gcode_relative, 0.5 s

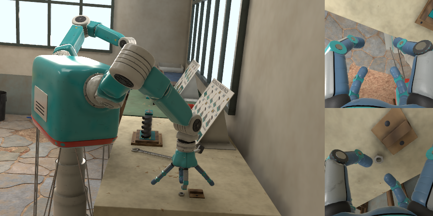R 195 -523 33, 1 -1 -100, -46 -89 1, 30, tips 0 -22 111, 96 0 109, 0 22 111, -95 0 110. L 354 244 210, -1 0 -100, 58 -81 -1, 64, tips 0 39 123, 38 0 123, 0 -39 123, -39 0 123. Base. Camera -467 -1390 549, 53 82 -23, 85 -53 8

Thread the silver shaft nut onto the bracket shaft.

T1 G91 G1 X0.8 Y-0.4 Z-30.2 A0.5 B-0.1 C0.0 S30.5
